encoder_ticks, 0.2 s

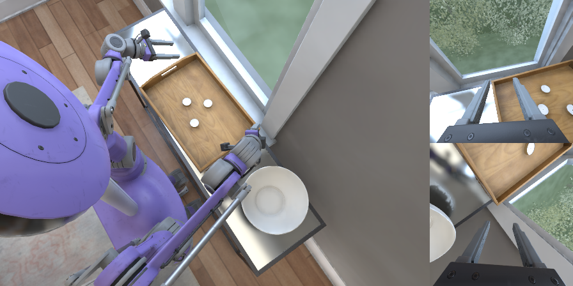R joints -14 -17 106 8 48 45, 401 -40 1022, 53 26 -81, 42 75 51, 52. L joints 60 -8 124 62 70 98, 329 418 1022, 83 -12 -54, -15 -99 -1, 52. Torso joints 297. Camera 92 -206 1960, 17 23 -96, 83 -55 2
1885,1853,3251,2135,2596,2562,52,2727,1954,3463,2756,2839,3169,52,297

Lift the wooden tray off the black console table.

1815,1892,3327,2000,2593,2548,52,2739,1997,3554,2750,2821,3191,52,297
